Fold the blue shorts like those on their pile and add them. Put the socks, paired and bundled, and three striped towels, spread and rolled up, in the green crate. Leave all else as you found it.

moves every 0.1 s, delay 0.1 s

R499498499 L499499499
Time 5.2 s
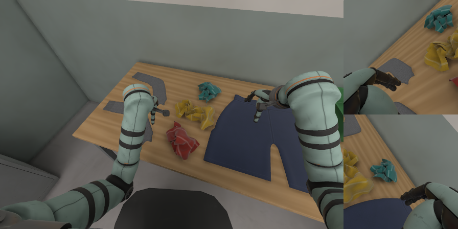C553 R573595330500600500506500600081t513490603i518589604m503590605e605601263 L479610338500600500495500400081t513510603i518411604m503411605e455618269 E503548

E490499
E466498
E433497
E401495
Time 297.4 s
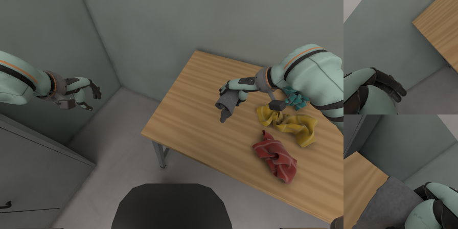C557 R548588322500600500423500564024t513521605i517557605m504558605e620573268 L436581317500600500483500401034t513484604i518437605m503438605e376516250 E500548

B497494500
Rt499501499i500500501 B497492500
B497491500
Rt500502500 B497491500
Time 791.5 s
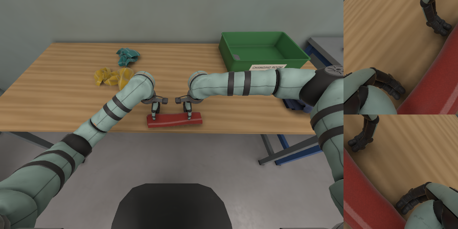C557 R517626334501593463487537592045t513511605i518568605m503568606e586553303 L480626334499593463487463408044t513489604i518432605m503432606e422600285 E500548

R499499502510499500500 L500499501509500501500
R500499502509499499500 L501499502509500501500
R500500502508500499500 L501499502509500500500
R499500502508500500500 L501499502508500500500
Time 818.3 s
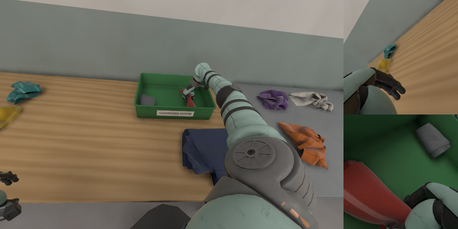C546 R540632409531595501405531496005t514526605i518544605m503544605e558569342 L401610275489598514558518421044t513489604i518432605m503432606e399605187 E458540

R500498498500500505500t499475501i500531502m500532502
R500497498500500506500t499469499i500534500m500533500
R500498498500500505500i500528498m500524498
R500500498500500505500i500523495m500519496
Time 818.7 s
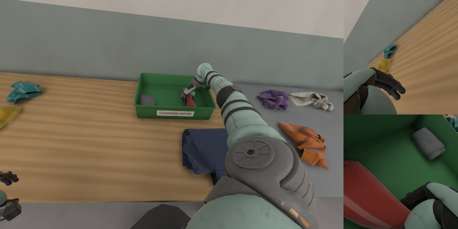C546 R539631409524597501403524496048t513508606i518567608m503569607e558569342 L401610275489598514558518421044t513489604i518432605m503432606e399605187 E458540

R499500498500500505500i499517495m500514497
R499499498500500505500i500508497m501511497
R499498498500500505500i500498501
R500498497500500505500i500494502m500499501
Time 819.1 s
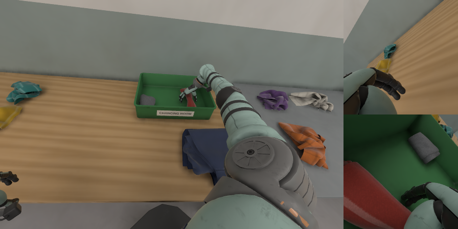C546 R539632409516599501401516496081t512495604i517590603m503588604e558570342 L401610275489598514558517421044t513489604i518432605m503432606e399605186 E458540

R500497497500500505500m500495502
R499497498499500505500m500494502
R499498497500500504500e484498504
R498498496500500503500
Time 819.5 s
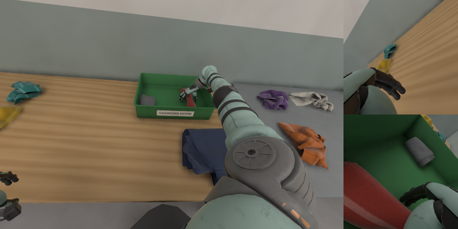C546 R539631409508600500400508496078t512495604i518584605m504586605e552569343 L401610275489598514558518421044t513489604i518432605m503432606e399605186 E458540

R499497496500500503500
R499497496500500504500
hold
R499498497500500501500
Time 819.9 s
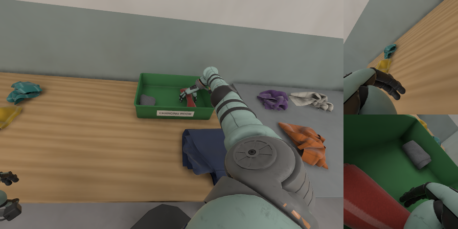C546 R538632409503600500400503496077t513495604i518584605m504584605e553570343 L401610275489598514558518421044t513489604i518432605m503432606e399605186 E458540

hold
R500497498
hold
hold
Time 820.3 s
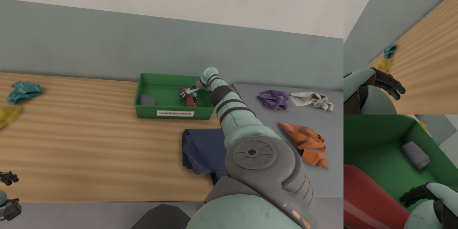C546 R538632409501600500400501496077t513495604i518584605m504584605e553570343 L401611275489598514558518421044t513489604i518432605m503432606e399605186 E458540

hold
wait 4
R500492498
R500485499
R500479500500500501500e515499497
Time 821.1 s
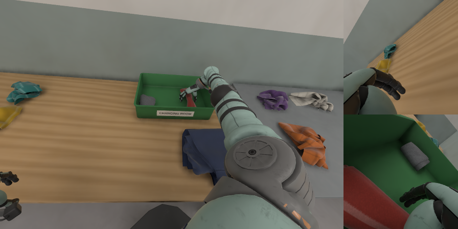C546 R538630409501600500400501496077t513495604i518584605m504584605e553569343 L401610275489598514558518421044t513489604i518432605m503432606e399605186 E458540

R500474499e523500496
R500473497500500501500e520498496
R500473496500500502500e513495497
R499473496500500503500e510494498
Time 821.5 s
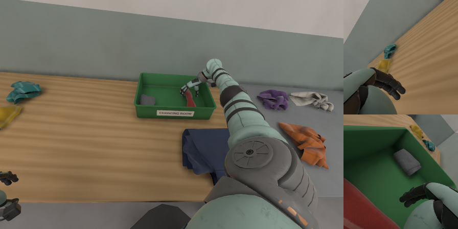C546 R538619409500600500400500496077t513495604i518584605m504584605e561568341 L401610275489598514558518421044t513489604i518432605m503432606e399605186 E458540

R498473496500500503500
R497473496500500503500
R496473496500500503500
R494474494
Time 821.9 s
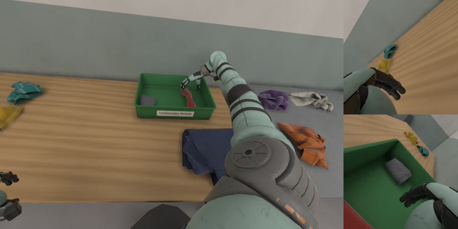C546 R537608409496600500400496496077t513495604i518584605m504584605e566566340 L401611275489598514558518421044t513489604i518432605m503432606e399605186 E458540

R494474493500500502500
R491476491500500503500
R489477490
R488479488499500502500
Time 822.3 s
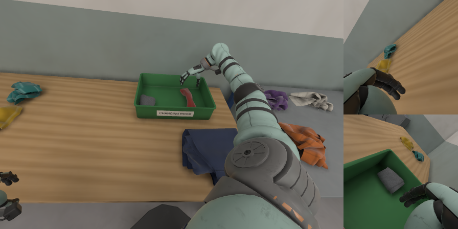C546 R533598406494600500400494496077t513495604i518584605m504584605e571563339 L401611275489598514558518421044t513489604i518432605m503432606e399605186 E458540

R487481487
R489486489500500502500
R492489492
hold
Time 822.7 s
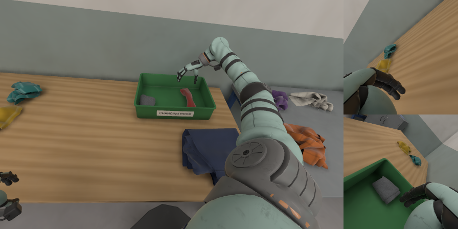C546 R528592402492600500400492497077t513495604i518584605m504584605e575561337 L401611275489598514558518421044t513489604i518432605m503432606e399605186 E458540

R499497498
hold
hold
R497496489500503500500t500507500i500494500m500494500 L498496494t500498500i500501500m500501500
R494493478500505500500t500512500i500488500m500488500 L496493489500501500500t500494500i500503500m500502500
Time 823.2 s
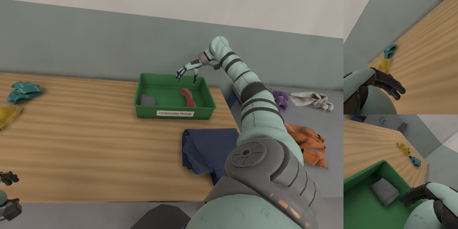C546 R527591401491600500400491496077t513495604i518584605m504584605e576561337 L401611275489598514558518421044t513489604i518432605m503432606e399605186 E458540

R491491467500507501500t500513500i500488500m500488500 L495490484500502500500t500497500i500502500m500503500
R487491460500510501500t500512500i500488500m500488500e534484479 L494489481500502500500t500497500i500502500m500502500
R484493458500511501500t500502500i500497500m500495500e530479479 L493488481t500492499i500506500m500504499
R482494458500510501500t500506500i500496500 L493488483500502500500t500498500i500501500m500501500
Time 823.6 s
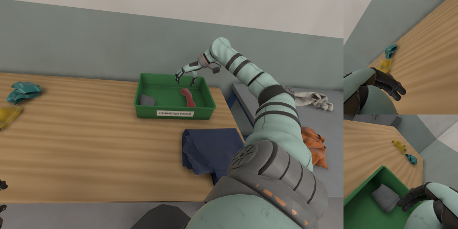C546 R523588389491600501401491508051t513508604i517571605m504572605e589557329 L398607269490598514556518419038t513485604i518434605m504435605e397602180 E458540

R481496459499510502500t500502500m500498500 L494490485t500493499i500505499m500503499
R480498459499510502500t500505500i500495500m500495500 L495490486500501500500t500504500i500499500m500499500
R478499460500510502500t500504500i500496500 L496490487500501499500
R477500460500510502500t500501500i500499500m499500500 L497491488
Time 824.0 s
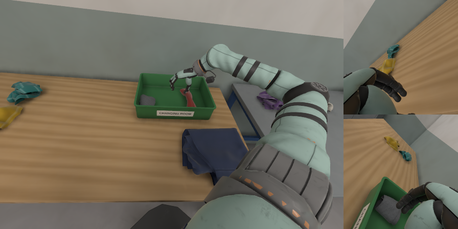C546 R515587372490599503403490524043t513512604i517567605m504568605e598548322 L396603263490598515555518418030t513480604i518439605m504437605e396598173 E458540

R477501461500510503500t500506500i500497500m500499500 L497491489500501500500
R476502463501510503500t500501500i500499500 L497491489
R474504464500510502500t500504500i500496500m500497500 L498491490500501500500
R473505466500510502500t500499500i501500500m500498500 L498492491
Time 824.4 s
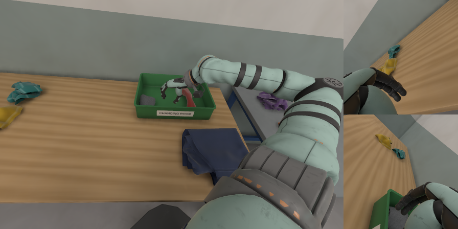C546 R504588356488599506409486539036t513516605i517564605m504565605e599543320 L395599258491599515553517417036t513485604i518437605m504436605e394594168 E458540

R472505468501510502500 L498493493500501500500
R474506469501510502500i500501500 L499494494
R479506474500507502500 L499495495500501500500
R484505482500504502500 L500496496
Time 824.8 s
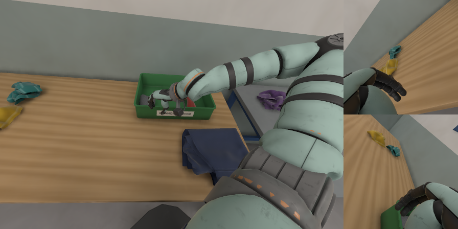C546 R492591342487599510416484552035t513516605i518563605m504563605e584519323 L394597256491599515552517416036t513485604i518437605m504436605e394592165 E458540

R492502492
R499499498499501501500
hold
R501498500
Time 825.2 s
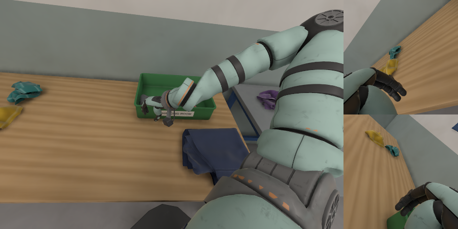C546 R488593337486599509419483556036t513515605i518563605m504563605e576514324 L394596255491599515552517416036t513485604i518437605m504436605e394591164 E458540

hold
B501502499
B502507497
B503512494
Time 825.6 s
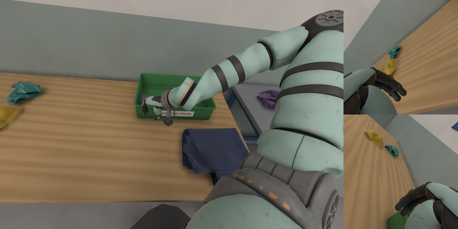C546 R487593338486599509419483556036t513515605i518563605m504563605e575514324 L394596255491599515552517416036t513485604i518437605m504436605e394591164 E458540

L498499498 B505517491
B507523489
B508528487
B509532485
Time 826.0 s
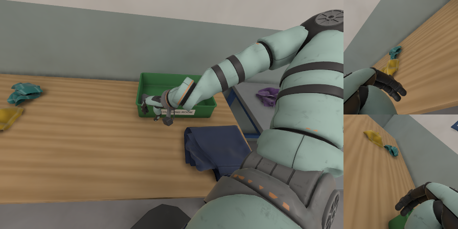C546 R487593338486599509419483556036t513515605i518563605m504563605e575514324 L393596255491599515552517416036t513485604i518437605m504436605e393591164 E458540

B510536483
B512540480
B514545478
B515549477
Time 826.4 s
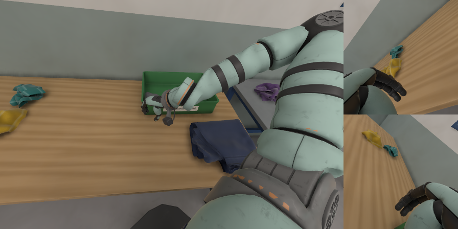C546 R487593338486599509419483556036t513515605i518563605m504563605e575514324 L394596255491598515552517416036t513485604i518437605m504436605e393591165 E458540

B515552475
B516555473
B518559472
B519561471
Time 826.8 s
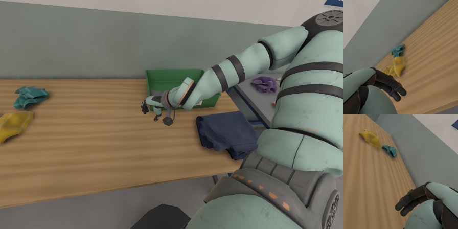C546 R487593338486599509419483556036t513515605i518563605m504563605e574514322 L394596255491599515552517416036t513485604i518437605m504436605e390591164 E458540

B520563469
B520565468
B520568468
B521568467
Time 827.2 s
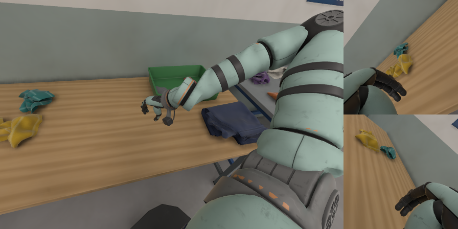C546 R487593338486599509419483556036t513515605i518563605m504563605e575514324 L394596255491599515552517416036t513485604i518437605m504436605e394591165 E458540

B522569466
B522569467
B521570467
B521570466
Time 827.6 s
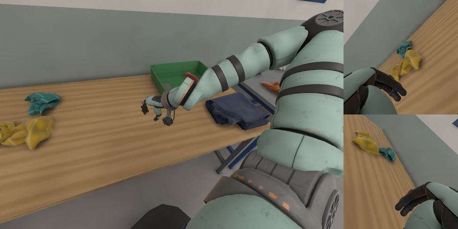C546 R487593338486599509419483556036t513515605i518563605m504563605e575514325 L394596255491599515552517416036t513485604i518437605m504436605e394591165 E458540

B522569466
B521568467
B520567468
B520565468
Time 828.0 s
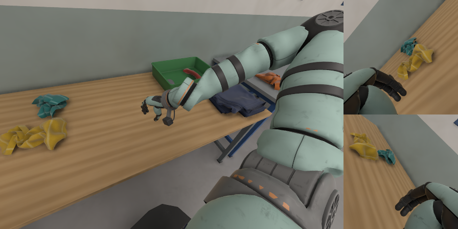C546 R487593338486599509419483556036t513515605i518563605m504563605e576514325 L394596255491599515552517416036t513485604i518437605m504436605e394591165 E458540

B520563469
B519561471
B518559472
B517555473
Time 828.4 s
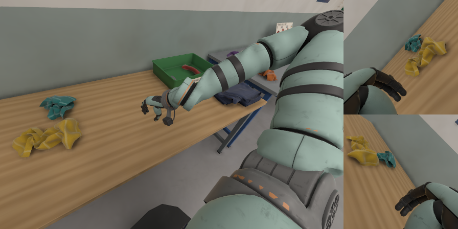C546 R488593338486599509419483556036t513515605i518563605m504563605e576514325 L394596255491599515552517416036t513485604i518437605m504436605e394591165 E458540

B516552475
B514549477
B513545479
B512540480
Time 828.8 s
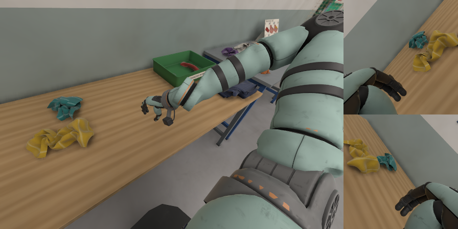C546 R488593338486599509419483556036t513515605i518563605m504563605e576514325 L394596255491599515552517416036t513485604i518437605m504436605e394591165 E458540

B511536482
B509531485
B508527487
B506522489
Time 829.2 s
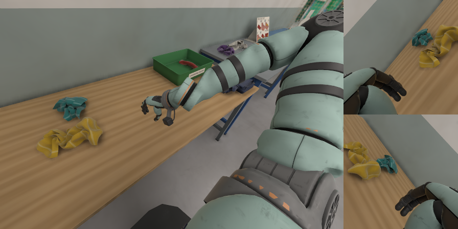C546 R488593338486599509419483556036t513515605i518563605m504563605e575514324 L394596255491599515552517416036t513485604i518437605m504436605e393591165 E458540

B505517492
B503512495
B502507497
hold
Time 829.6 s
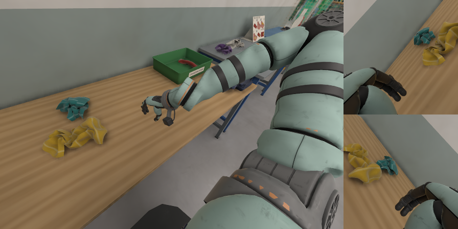C546 R488593338486599509419483556036t513515605i518563605m504563605e577514325 L394596255491599515552517416036t513485604i518437605m504436605e395591165 E458540

hold
hold
hold
hold
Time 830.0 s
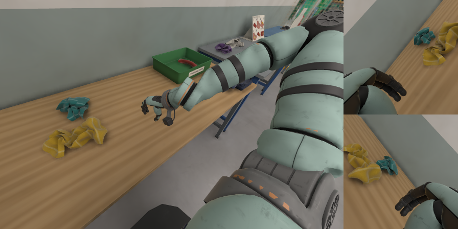C546 R488593338486599509419483556036t513515605i518563605m504563605e576514324 L394596255491599515552517416036t513485604i518437605m504436605e394591164 E458540

hold
E511501
E537502
E571503
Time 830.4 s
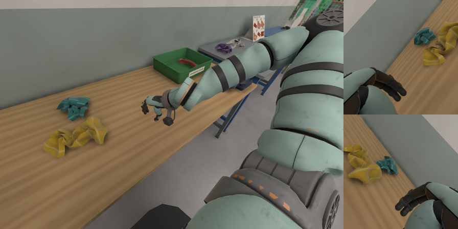C546 R489593338486599509419483557036t513515605i518563605m504563605e577514324 L394596256491599515551517416036t513485604i518437605m504436605e393591166 E459540

E600505
E616506
E615506
E596504
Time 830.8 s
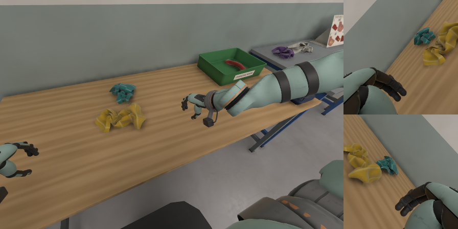C549 R528592334490599514445483582036t513515605i518563605m504563605e605513289 L410595292497599517517517403036t513485604i518437605m504436605e377590208 E480541

E563503
hold
hold
hold
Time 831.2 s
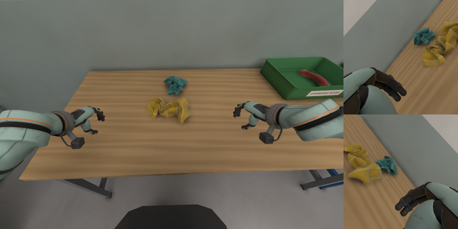C551 R560591319495599516475483595036t513515605i518563605m504563605e618512252 L435594318503599517484517403036t513485604i518437605m504436605e376589249 E499542

hold
hold
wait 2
R502497500501501500500
R507493503503502501500
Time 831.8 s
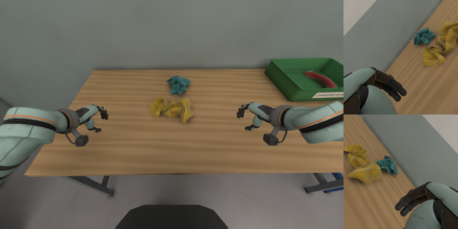C551 R562591318495599517476483596036t513515605i518563605m504563605e619512250 L436594319503599517483517403036t513485604i518437605m504436605e377589251 E500542

R515488507505505502500
R523484510507508504500e515516481
R528482512509510506500e520525476
R529483513510511508500e522538476
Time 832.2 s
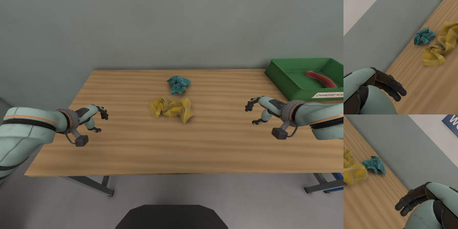C551 R568587322494597524484476596036t513515605i518563605m504563605e624517244 L436594319503599517483517403036t513485604i518437605m504436605e377589251 E500542

R526487513510510510500e522549478
R517493514510509512500e518561487
R501499516508506514500e512570501
R484506518506501514500e503578513
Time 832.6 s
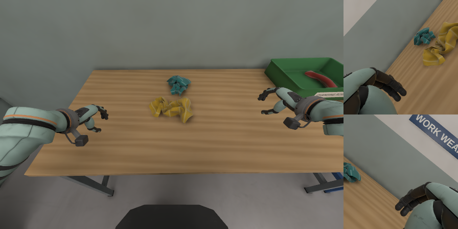C551 R577582330481590540506460591036t513515605i518563605m504563605e632538235 L436594319503599517483517403036t513485604i518437605m504436605e376589251 E500542

R472517517503498509500e492577525
R466530513500497498500e482573532
R461537508498496490500e473567535
R454533504497493487500e467556535
